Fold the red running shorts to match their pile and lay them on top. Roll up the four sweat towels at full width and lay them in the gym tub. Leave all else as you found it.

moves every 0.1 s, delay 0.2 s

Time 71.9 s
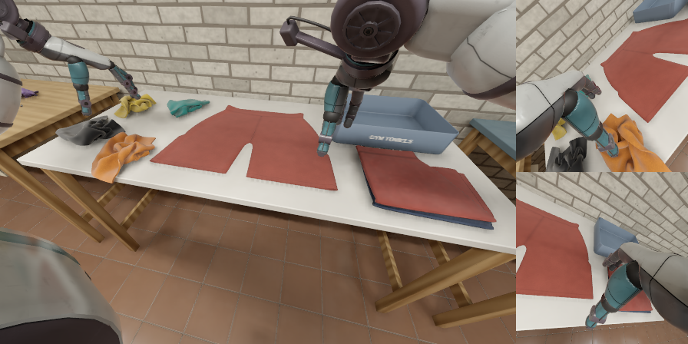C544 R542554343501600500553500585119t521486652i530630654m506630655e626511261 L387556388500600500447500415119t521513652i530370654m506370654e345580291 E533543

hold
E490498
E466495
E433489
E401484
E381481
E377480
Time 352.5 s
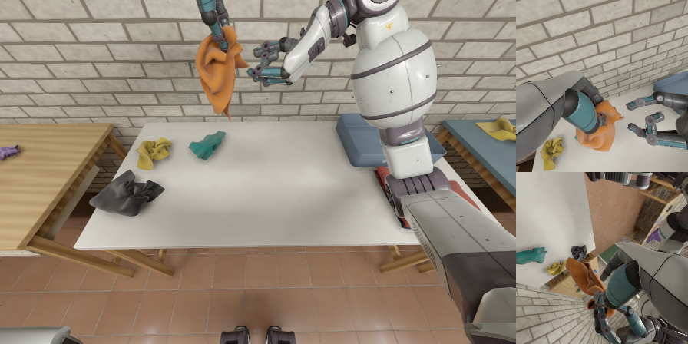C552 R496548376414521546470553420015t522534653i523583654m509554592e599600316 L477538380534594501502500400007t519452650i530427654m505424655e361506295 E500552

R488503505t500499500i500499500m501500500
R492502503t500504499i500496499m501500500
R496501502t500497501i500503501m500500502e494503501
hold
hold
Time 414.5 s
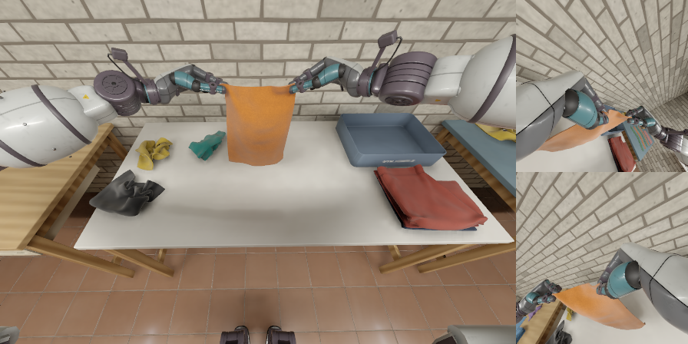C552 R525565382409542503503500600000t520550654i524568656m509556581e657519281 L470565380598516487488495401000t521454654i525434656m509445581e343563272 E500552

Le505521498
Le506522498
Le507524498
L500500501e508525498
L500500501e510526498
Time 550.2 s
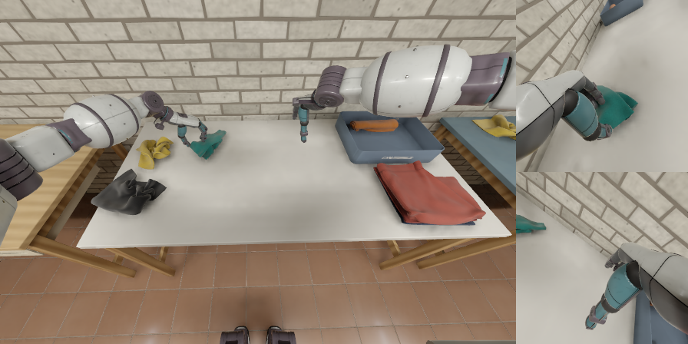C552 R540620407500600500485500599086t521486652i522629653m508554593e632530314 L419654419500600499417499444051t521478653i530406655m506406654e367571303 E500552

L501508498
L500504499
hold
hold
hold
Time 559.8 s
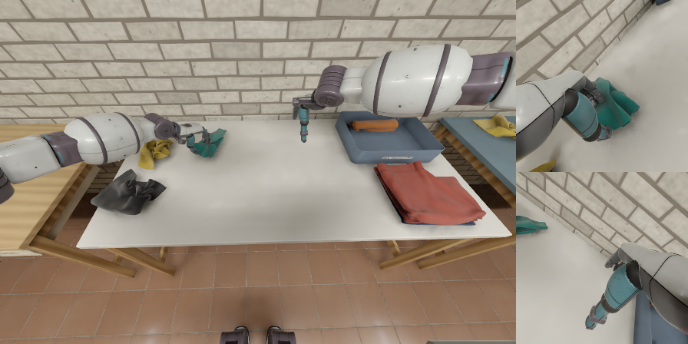C552 R540620407500600500485500599086t521486652i522629653m508554593e632530314 L424661419505599510454511412057t521480653i530403655m505403655e361569297 E500552

Lt501481496m500509499
L499503500t500497500i500506500m500506500
Lt499506503i500501501m500503501
Lt499508503i500500501m500502501
L500503499t499507503i500499501
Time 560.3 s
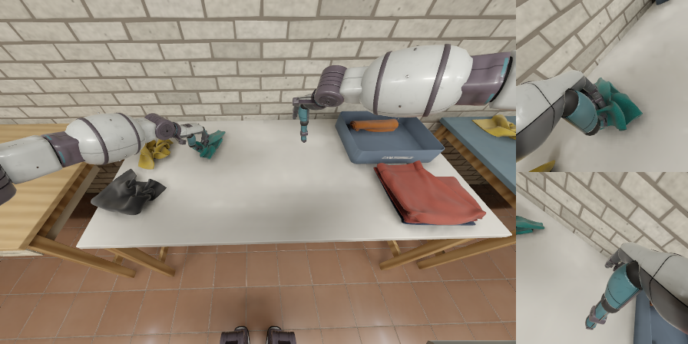C552 R540620407500600500485500599086t521486652i522629653m508554593e632530314 L424662419505599510454511412015t523453649i530420652m506415653e361569297 E500552

Lt499506502m500502501
L499504500i500498501
Lt500503501
hold
hold
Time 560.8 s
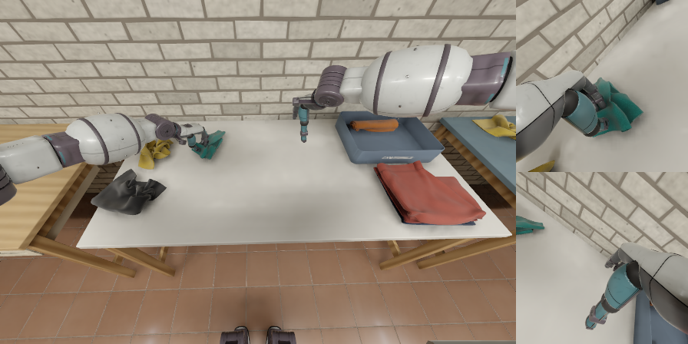C552 R540620407500600500485500599086t521486652i522629653m508554593e632530314 L424662419505599510454511412024t521462652i530420653m506417654e361569297 E500552

Lt500504500i500496501m500498500
Lt500508500i500493501m500495500
Lt500509500i500491501m500494500
Li500491501m500494500
Li500492501
Li500493501m500497500
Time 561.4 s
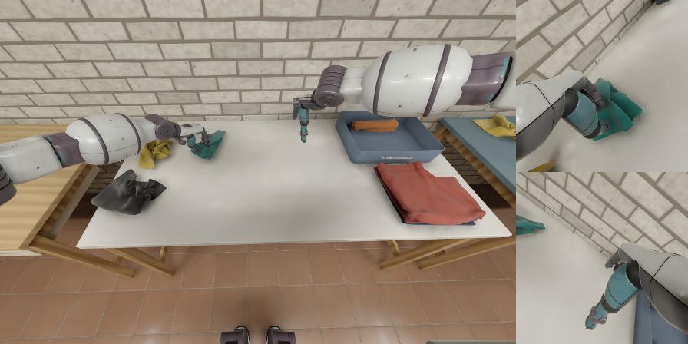C552 R540620407500600500485500599086t521486652i522629653m508554593e632530314 L424662419505599510454511412038t521472653i530415654m506412654e361569297 E500552

hold
Lt500497501i500500501m500501501
L500504500i500504500m500504500
Lt500497500
Lt500497500i500502500m500501500
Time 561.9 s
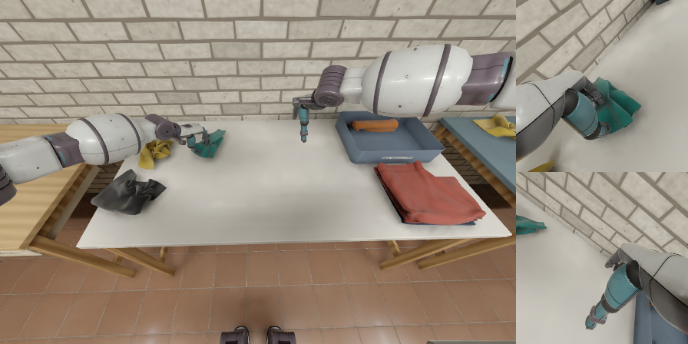C552 R540620407500600500485500599086t521486652i522629653m508554593e632530314 L424662419505599510454511412041t521472653i530411655m506409655e361569297 E500552

Lt501486497i500509498m500504499
Lt502477494i500515497m500507498
Lt503471491i500520495m500510497
L499505499t502477492i500517495m500509498
Li500515495m500508498
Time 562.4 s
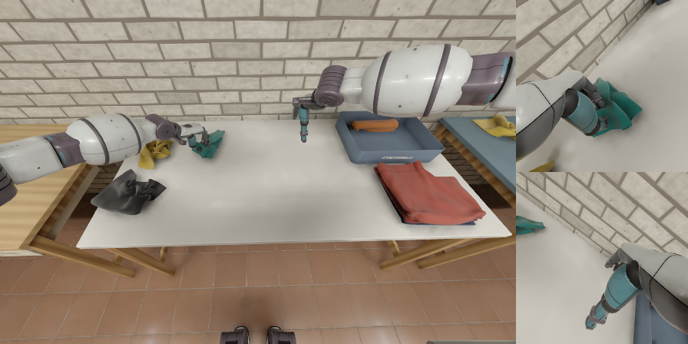C552 R540620407500600500485500599086t521486652i522629653m508554593e632530314 L424662419505599510454512412016t523455650i529421653m506416653e361569297 E500552

Lt503485494i500515495m500507498
Lt504485494i500516495m500508498
Lt504484494
Li499516495m500508498
Lt504482493i499517495m500509498
L499505499
Lt504481492i499517494m501509497
Lt504480492i499518494m501510497
hold
Lt504479492
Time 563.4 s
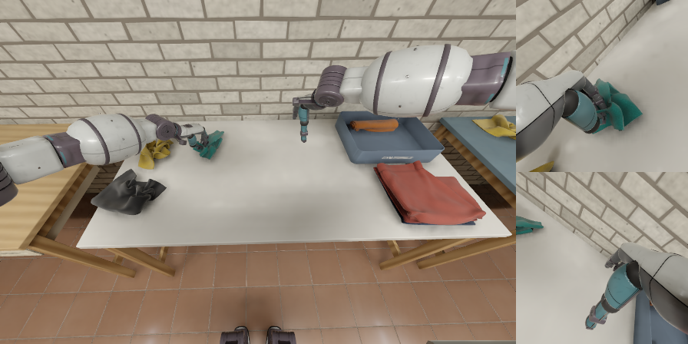C552 R540620407500600500485500599086t521486652i522629653m508554593e632530314 L424662419505599510454512412005t520449650i529426654m506423654e361570298 E500552

Lt504478491i500519493m500510496
hold
R500499501500500501500t500501500i500499500 L498504499
R501494500500499506500t500505501i500496501m500500499 L499501500m501511496
R503490499500499511500t500502500i500499500m501500500 L499496500498500501500t504477491
R504488498500500513500t500502501i500498501 L500490500
R504488498501502513500t500501501 L501484501499500501500
R503488497501502513500m499500500 L502479501498500501500i500520492m500511496
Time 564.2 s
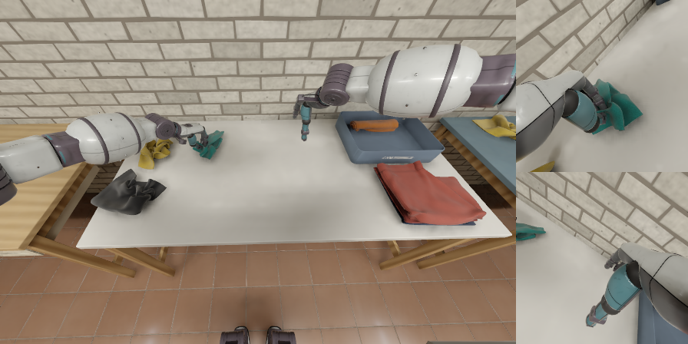C552 R540617406492600500485499599080t521490652i522626654m508554593e636531310 L425661419505599509454511412004t520449650i529426654m506424654e361569297 E500552

R503488497501502513500t500503501i500497501m499500500 L503475501498500501500t504476490
R504487497501502513500t500509502i500490502m500500498e515503483 L504471501498500501500i500521492e498484503
R504487496501503514500t500501500i500498500m501500500e514503483 L505467500497500501500m501511495
R503485496502503514500t500502499i500498499m500500501 L505466499497500501500
R503486496503503513500t500500499i500499499m500500501 L505467499t504475489m501512495
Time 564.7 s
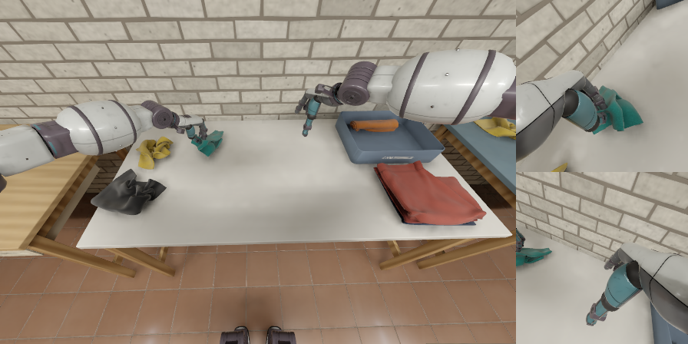C552 R541610405469595502489494599075t522493654i522622655m508554593e645534302 L426649419503600507454507412004t521449651i530426654m506424655e360563298 E500552

R503487496503503513500t500503500 L505468498498500500500m500512495
R502484495504503513500t499505500i499495500 L506467498498501499500
R503482494506503513500t500504500i500495500 L507466497499501498500
R503480493508503513500t500505500i500495500 L508468495i498521492e496486499
R502478491511502513500t500504500i500495500 L508467495499500498500e497484500
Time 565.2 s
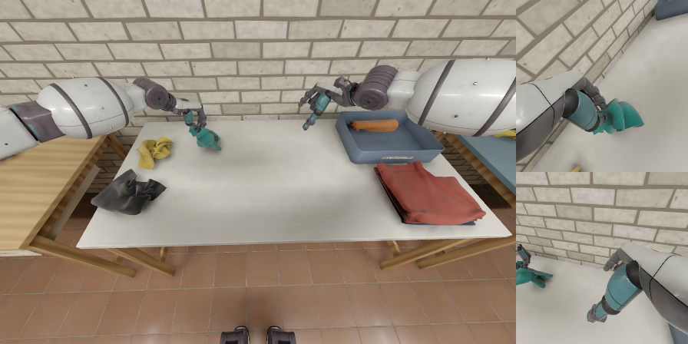C552 R542600403445583510497486599066t521498654i521616655m509554593e654540290 L429630418504600503453504412004t521450651i531427654m506425655e358555297 E500552

R502476491513502512500t500506500i500494500 L509467495
R503477491515501510500t500508500i500495500 L509468495499501499500t504474489
R502480492517500508500t500509500i500495500e508530478 L509469495498501498500
R501485494517498506500t500510500i500495500e505529482 L509470495i500521491
R500490496516496504500t500509500i500495500e502531486 L509471495499500499500m501512495
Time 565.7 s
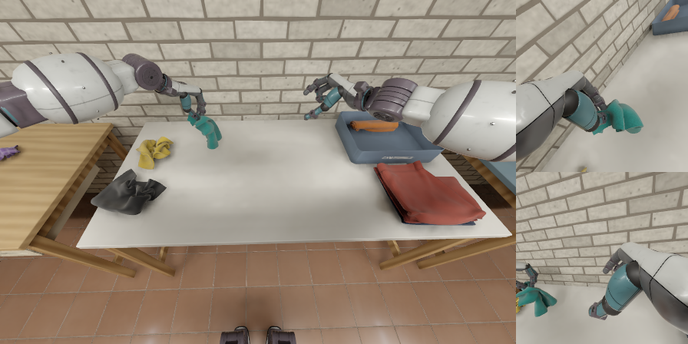C552 R542587399430565528505465594053t522507654i522608655m509554593e660552278 L434612416506600502453505412003t520450651i529427655m506425654e356548297 E500552

R500496498515494502500t500502500i500495500e499532489 L509474495499500499500
R500499499515493500500t500502500i500495500e497534491 L508476495
R500500500514493499500t500502500i500495500 L509475495499501498500
R500503500513492498500i500496500 L509479494
R500502501514492498500t500504500i500497500 L508477496
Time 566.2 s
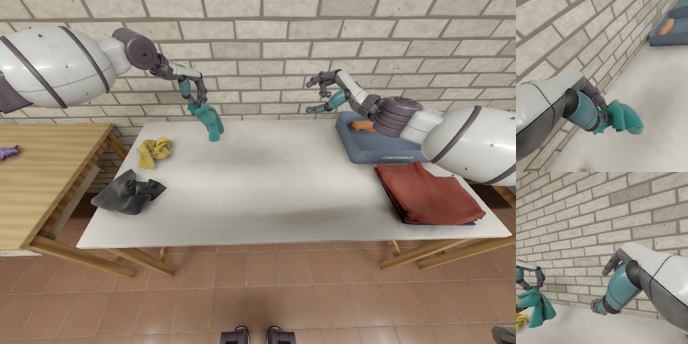C552 R542582398425554538500442581042t522515654i522601655m509554593e661564272 L438598413508600501453505412003t521450651i531427655m506425655e356543297 E500552

R500502501516491497500t500504500i500497500 L509475495499500499500e501488501
R501503501519490496500t500505500i500495500m500500499 L511473493499500498500e500488500
R502502501521489495500t500513498i501486498m500500496 L513470492500501498500e500489500
R501503501521489494500t500501500i500499500m499500500 L514471491500501498500e501490501
R500502501521489493500t500501500i500499500m500500501 L515471491500501498500e502490501
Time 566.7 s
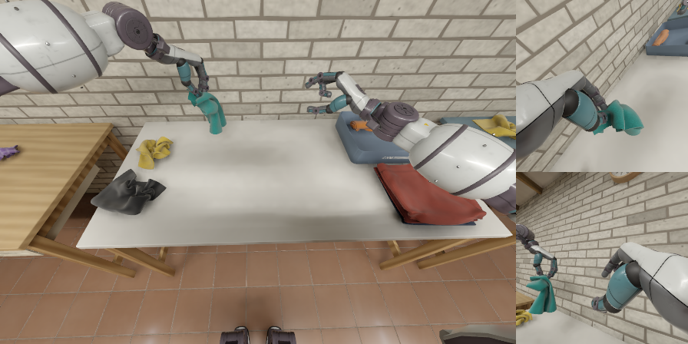C552 R542582398421547540484422560034t521521654i522595655m509554593e654587269 L444585410511599500452505412003t521450651i531427655m506425655e356538297 E500552

R500502501522489492500t500497501i499505501 L515471491500501498500e502490501
R500502501521489492500t500499500m500500501 L515473491499501498500e502490502
R499502501520489491500 L516473491499501498500e503491503
R499500501520489490500 L517472490500501498500e503490502
R499498501520489490500 L517471490500501498500e503489502
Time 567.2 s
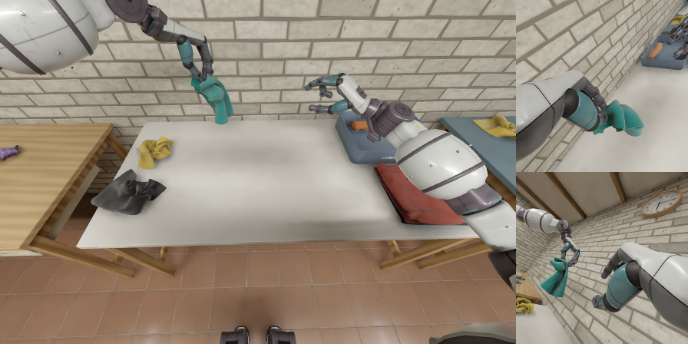C552 R543583398419542541464409521029t521524653i522592655m509554592e642604272 L452569405514599500451507413003t521450651i531427655m506425655e357533298 E500552

R499501500519490490500 L517474490500500498500e504490503
R499501501518490490500 L517473490500500497500e504490503
R499498501519490490500 L517470490500501497500
R499501501519490489500 L517474491
R499500501518490489500 L516474492500501498500
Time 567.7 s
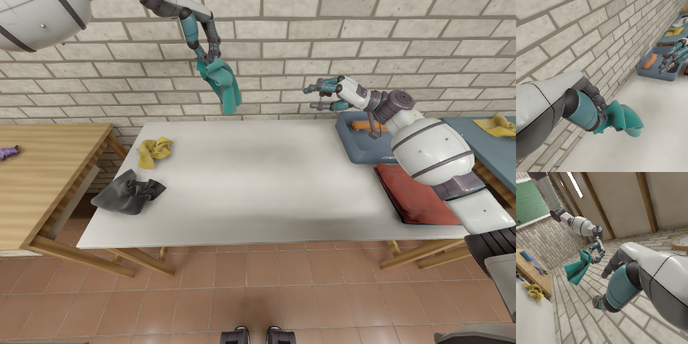C552 R543583398418540542448417479029t521524653i522592655m508554593e636605281 L462554400518598500451509413003t521450651i531427655m506425655e359527299 E500552

R499499501518490489500 L516475492500501497500
R500500500518490489500 L514479493
R500499500518490489500 L512481494500501498500e505490503
R500499500518490489500 L511482494500501498500
R500500501519490489500 L510485495500501498500
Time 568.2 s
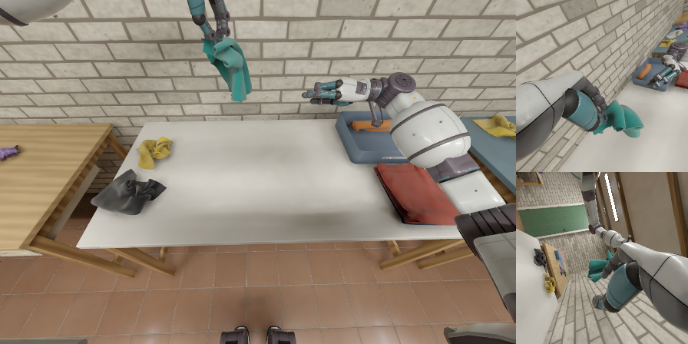C552 R543583398418540542442442443029t521524653i522592655m508554593e632600290 L470541396522598499450511414003t521450651i531427655m506425655e362522302 E500552

R499500500519490489500 L508488496
R499500501518490489500 L507489497500500498500
R500499501518490489500 L505491497
R500499500518491490500 L504494498
R500500499513493492500
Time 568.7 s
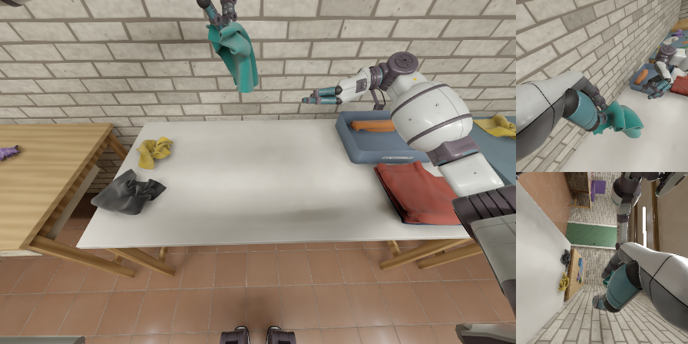C552 R542583398418540541448478418029t521524653i522592655m508554593e630594298 L476533393525597499449513415003t521450651i531427655m506425655e364519303 E500552

R501500500506497496500 L501499499
hold
R500500500
hold
hold
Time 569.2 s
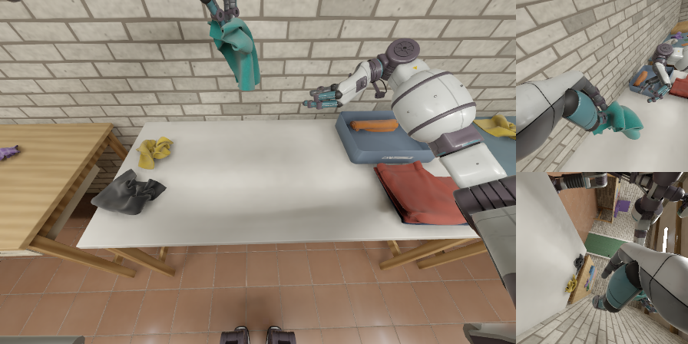C552 R543583398418540541455500411029t521524653i522592655m508554593e630590301 L477531393525597499449513415003t521450651i531427655m506425655e364518303 E500552

hold
hold
hold
E500487
E500465
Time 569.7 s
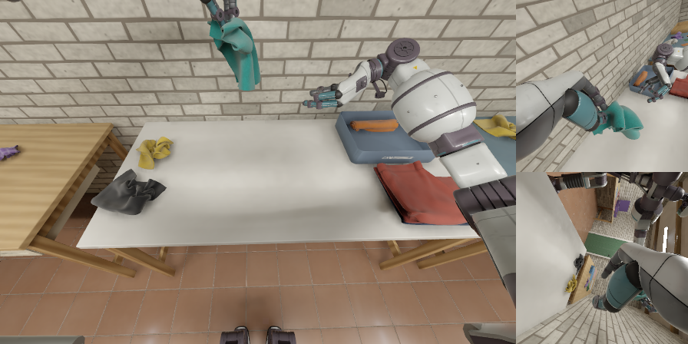C552 R543583398418541541455500411029t521524653i522592655m508554593e630590301 L477531393525597499449513415003t521450651i531427655m506425655e364518303 E500552

E500446
E500445
E500462
hold
hold
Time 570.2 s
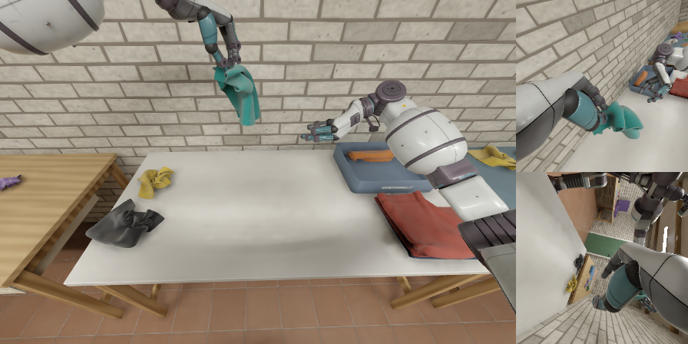C542 R543586396418541541455500411029t521524653i522592655m508554593e630594298 L477534391525597499449513415003t521450651i531427655m506425655e364522301 E500542

hold
hold
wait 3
R498500499501499501500 L499499500500500499500
R496500498501499503500 L498498499500500498500
R494500498502499506500 L497497497500499496500
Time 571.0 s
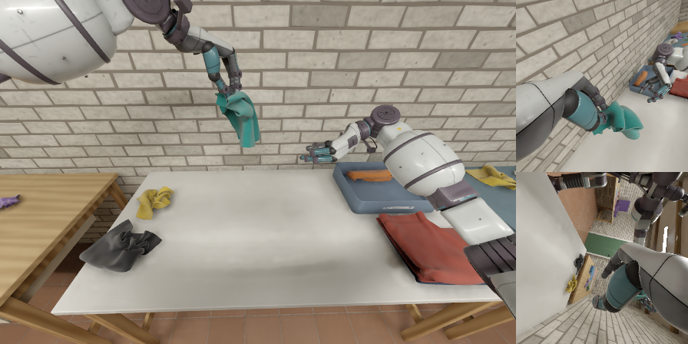C538 R543588395418540541455500411029t521524653i522592655m508554593e630595298 L477536390526597499449513415003t521450651i531427655m506425655e364523301 E500538

R493500497503499508500t500501500i500499500 L496496496499499495500
R491500495504498510500 L496495495499498493500
R489500494505498512500 L496494494499498492500
R488501494505498513500 L494494494498498492500
R487501495505497512500 L494494494498498492500
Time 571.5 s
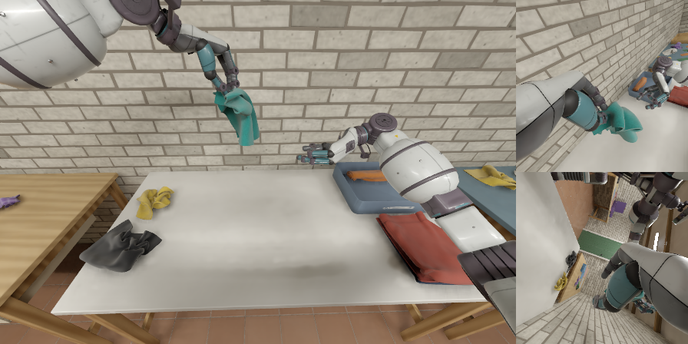C538 R538587393412524541458498409028t522524653i522592655m508554593e627602295 L476533388536593499453517413003t521450651i531427655m506425655e360526297 E500538

R488500495505497512500 L495495494499498492500
R487500495505498513500 L494494494499498492500e490503489
R487501495504498513500t500504500i500496500m500500499 L494495494498498492500
R487500495504497513500t500501500i500499500m500501500 L495494493498498492500
R488500495505497512500t500504499i501496499m500500499 L495494494499498492500
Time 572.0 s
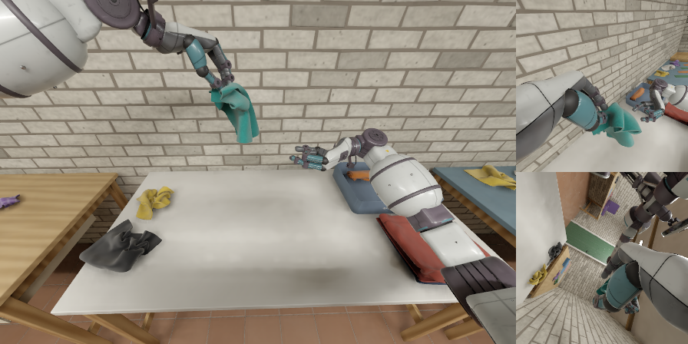C538 R532586390408502538462497408028t522525653i522592655m508554593e623610293 L473530384547588499459521411003t521450651i531427655m506425655e356528292 E500538

R487501495505498512500t500499500i500500499m500500501 L494495494499498492500
R487501495505498513500t500499500i500501500 L495495494498498492500
R486501495505497513500t500499501i500501501 L495494494498498492500
R487500495505497513500t500503500i500498500m500500499 L495495494498498492500
R487500495505498512500t500501500i499500500m500501500 L495496494499498492500
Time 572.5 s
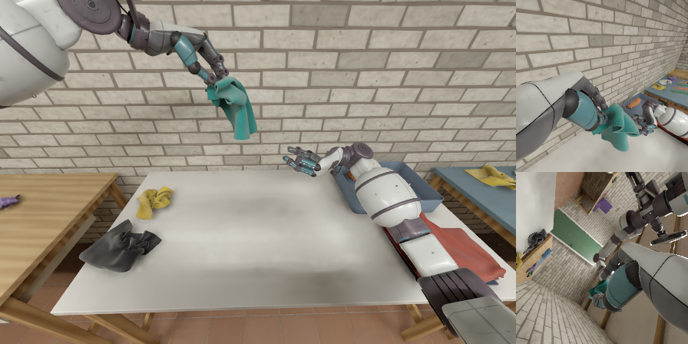C538 R525585387408477533467496406025t522526653i522590654m508554593e613620291 L471526381560580499466524409003t521449651i531427655m506425655e351531286 E500538

R486501495505498512500i500499500m500501500 L495495494499498492500
R486500495504498513500m500500501 L495494493499499492500
R486500496504498513500 L494495494498498492500
R486500496505498512500 L494495494498498492500
R487501496505497511500 L496495494499498493500
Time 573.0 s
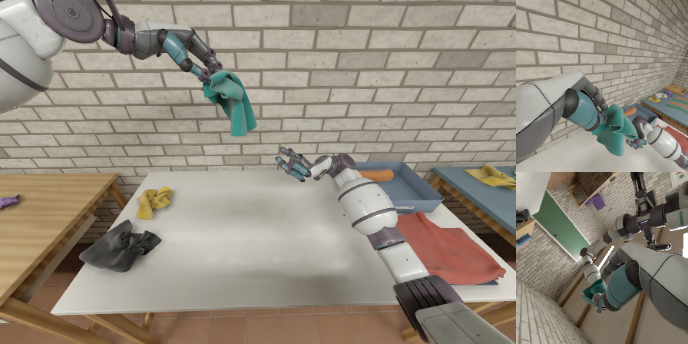C538 R518584384415454526472497404024t522527653i522589655m509555593e601629290 L469523378571571500473527408003t521449651i531427655m506425655e346535280 E500538

R489500496504498510500 L496496495499498493500
R490500496503498509500 L497497496499499494500
R491500497503499508500t500501500i500499500 L497497496499499495500
R493499498503499507500t500503500i500497500m500500499 L498497496499499496500
R494500498502499505500t500501500i500499500 L498498497499499496500
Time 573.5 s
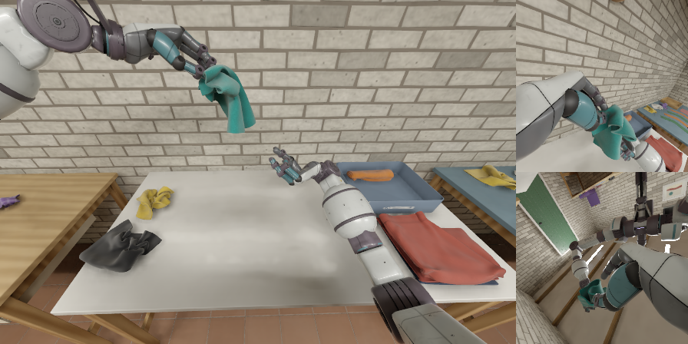C538 R512583381424437519477499403024t522527653i522589655m509554593e589634291 L467521375579562501479528406003t521449651i531427655m506425655e343538275 E500538

R495500498501499504500 L499498498t504474489e498499496
R497500499501499503500m500500501 L499499499500500498500e498498496
hold
R499500500 Li498522491
hold
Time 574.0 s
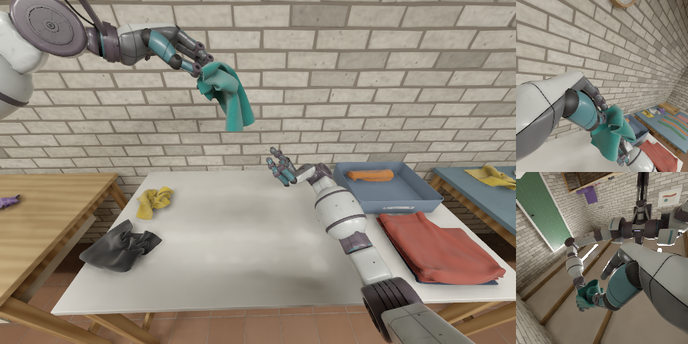C538 R510583380430431516478500402022t522529653i523588655m509554593e583636292 L467520374582557501482528406003t521449651i531427655m506425655e342538272 E500538

hold
hold
hold
hold
hold
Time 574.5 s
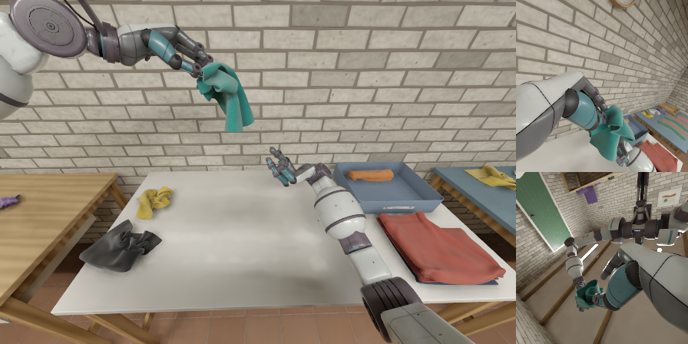C538 R510583380429431516478500402022t522529653i523588655m509554593e583636292 L467520374582557501482528406003t520449651i530427655m506425655e342538272 E500538

hold
hold
hold
hold
hold
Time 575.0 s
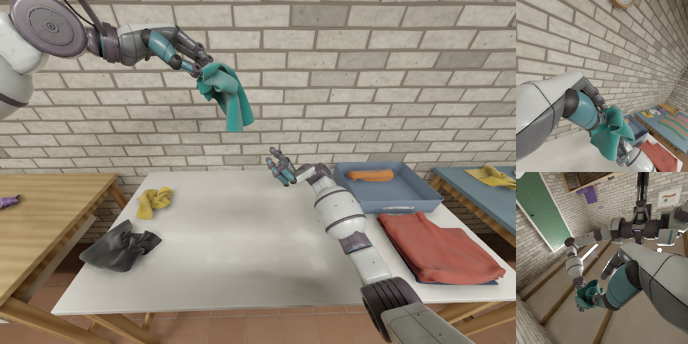C538 R510583380429431516478500402022t522529653i523588655m509554593e583636292 L467520374582557501482528406003t520449651i530427655m506425655e342538272 E500538

hold
hold
hold
hold
hold
hold
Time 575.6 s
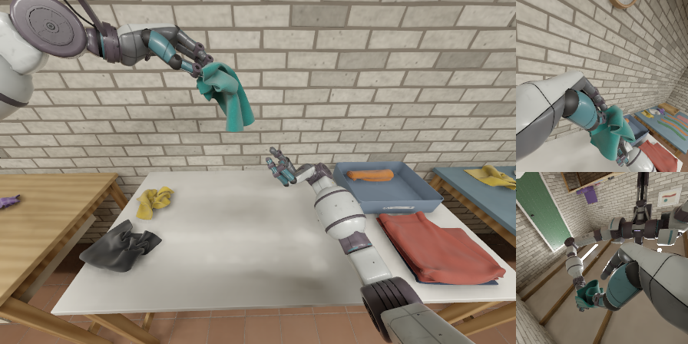C538 R510583380429431516478500402022t522529653i523588655m509554593e583636292 L467520374582557501482528406003t520449651i530427655m506425655e342538272 E500538

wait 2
R495499501501500503500t500501500i500499500e489503501
R490497502501500506500e482503503
R483495504502500510500t500503500i500497500m500500499e481500507
R480492505503500512500t500508499i501492499m500500497e483496511
R478493505503500513500t500501500i500498500m500501500e482495512
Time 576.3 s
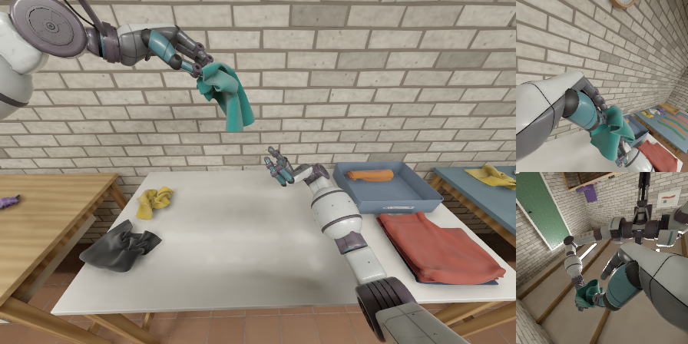C538 R508582380432428515478500402021t522529653i523587655m509554593e579636292 L467520374582557501482528406003t520449651i530427655m506425655e341538272 E500538

R478493505503500513500t500505499i500495499m500500499e481493513
R477493505503500513500t500498501i500501501m500500502e480492514
R477492505503500513500t500503500i500497500m500499500e479491515
R477493505503500513500t500499501i500501501m500500501e478490516
R477491505503500513500t500504499i500496499m500500499e477487516
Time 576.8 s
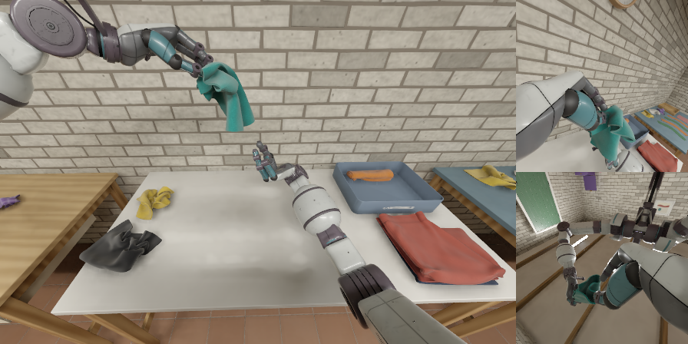C538 R497577383452413511479500402013t522534653i523582654m509554592e569633299 L467520374582557501482528406003t520449651i530427655m506425655e342538272 E500538

R480492504503500512500t499500500i500501500m500500501e480487516
R483493504502500511500i500499500e482487514
R486495504501500509500i500501500e482490511
R488495503502500507500e481493508
R490497502501500505500e484495505
